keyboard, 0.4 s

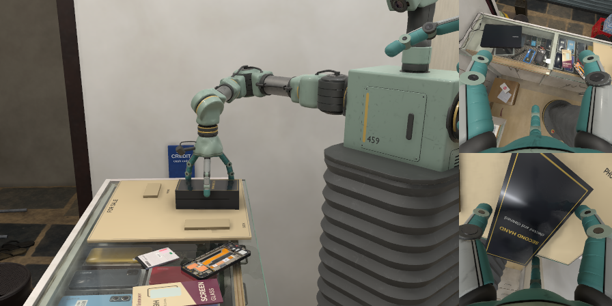R -65 485 1306, 0 100 1, 2 -1 100, 141, tips 0 -82 146, 66 38 147, -66 39 147. L 276 81 601, -75 65 -16, -53 -43 73, 142, tips 0 82 147, 71 -41 147, -71 -41 147. Base. Camera 552, 0 29 96, 100 0 0

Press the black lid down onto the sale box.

R> r5 w1 thumb 0 1 1 middle -1 -1 -1
